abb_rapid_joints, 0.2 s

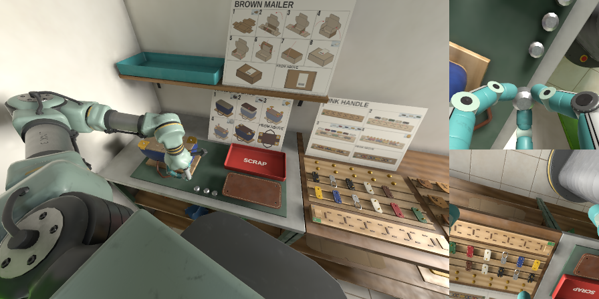R joints 111 72 -81 127 -121 140 95, 330 -348 1117, 0 0 -100, 0 100 0, 142, tips 0 -82 147, 71 41 147, -71 41 147. L joints 103 79 -118 137 -128 92 -77, 306 354 904, 0 0 -100, -32 -95 0, 18, tips 0 17 146, 15 -8 146, -15 -8 145. Torso joints 376. Base. Camera 93 41 1412, 60 35 -72, 50 -86 0
T_ROB_R: MoveAbsJ [110.5,72.4,-80.6,126.9,-120.6,139.5,95.3], vmax, fine, tool0;
T_ROB_R: g_MoveTo 142.1;
T_ROB_R: Set_thumb [0.0,-81.8,146.7];
T_ROB_R: Set_index [70.7,40.8,146.7];
T_ROB_R: Set_middle [-70.7,40.8,146.7];
T_ROB_L: MoveAbsJ [102.6,78.7,-118.5,137.1,-127.9,92.2,-76.9], vmax, fine, tool0;
T_ROB_L: g_MoveTo 18.2;
T_ROB_L: Set_thumb [0.0,16.8,146.1];
T_ROB_L: Set_index [15.1,-8.3,146.1];
T_ROB_L: Set_middle [-15.1,-8.4,145.0];
Set_torso [376.4];
Set_base [0.0,0.0,0.0];

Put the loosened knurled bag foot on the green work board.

T_ROB_L: MoveAbsJ [93.9,75.9,-122.5,133.8,-133.5,81.7,-85.4], vmax, fine, tool0;
T_ROB_L: g_MoveTo 3.4;
T_ROB_L: Set_thumb [0.0,4.4,140.3];
T_ROB_L: Set_index [-1.4,1.3,137.0];
T_ROB_L: Set_middle [-0.9,-1.9,137.3];
Set_base [0.0,-0.1,0.0];
